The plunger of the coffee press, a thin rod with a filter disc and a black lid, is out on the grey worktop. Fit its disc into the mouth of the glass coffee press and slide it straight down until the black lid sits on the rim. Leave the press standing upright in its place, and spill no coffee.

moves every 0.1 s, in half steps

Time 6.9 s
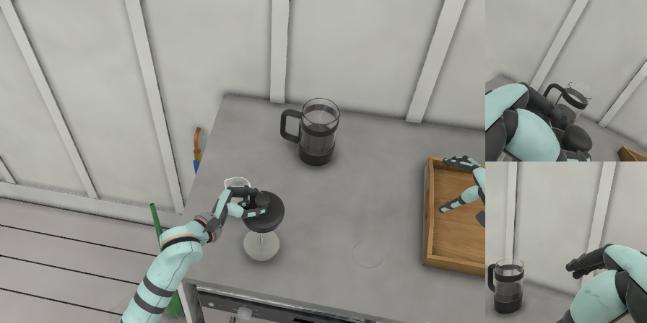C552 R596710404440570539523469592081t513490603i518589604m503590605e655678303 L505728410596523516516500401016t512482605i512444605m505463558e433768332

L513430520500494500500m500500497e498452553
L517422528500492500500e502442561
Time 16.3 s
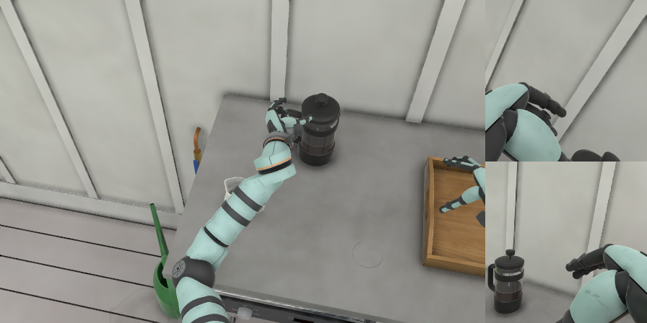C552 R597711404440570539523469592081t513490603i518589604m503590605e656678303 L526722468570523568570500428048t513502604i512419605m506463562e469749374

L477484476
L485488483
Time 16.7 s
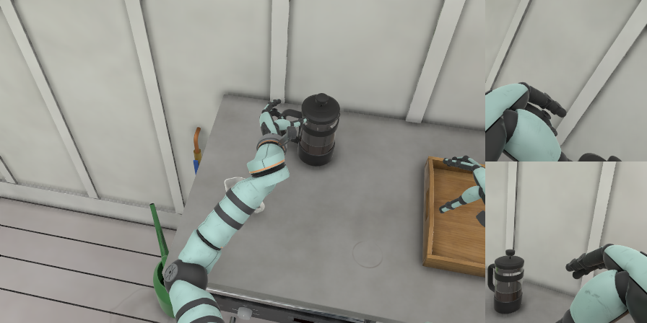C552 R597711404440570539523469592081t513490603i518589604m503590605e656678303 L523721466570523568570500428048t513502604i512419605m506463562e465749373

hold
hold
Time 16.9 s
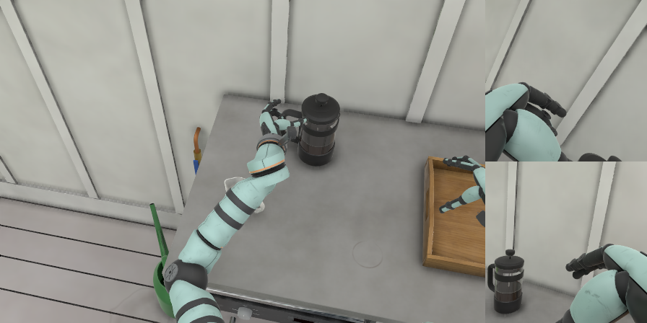C552 R597711404440570539523469592081t513490603i518589604m503590605e656678303 L523721466570523568570500428048t513502604i512419605m506463562e465749373

hold
L501496498
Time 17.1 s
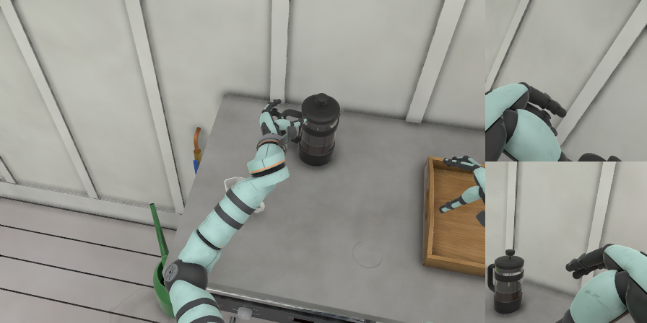C552 R597711404440570539523469592081t513490603i518589604m503590605e656678303 L523721466570523568570500428048t513502604i512419605m506463562e465749373

hold
L501496498
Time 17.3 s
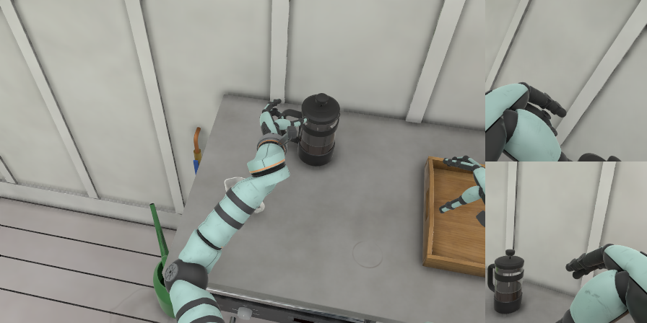C552 R597711404440570539523469592081t513490603i518589604m503590605e656678303 L523721466570523568570500428048t513502604i512419605m506463562e465749373

hold
hold
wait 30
done
